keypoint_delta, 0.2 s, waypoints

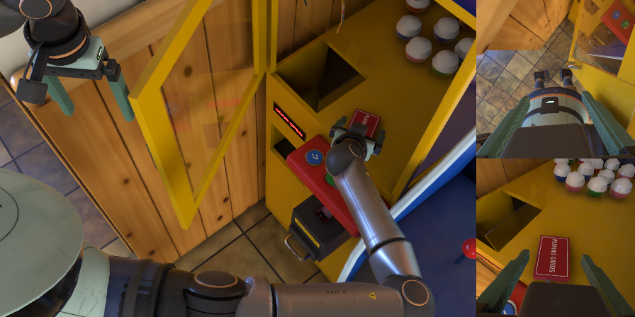R 238 983 603, 34 62 70, 90 0 -44, 80. L -230 591 405, 0 100 0, 99 0 -14, 80. Camera 1941, -4 88 47, 100 5 0

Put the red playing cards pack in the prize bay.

R502501500502501500501500498 L500500500
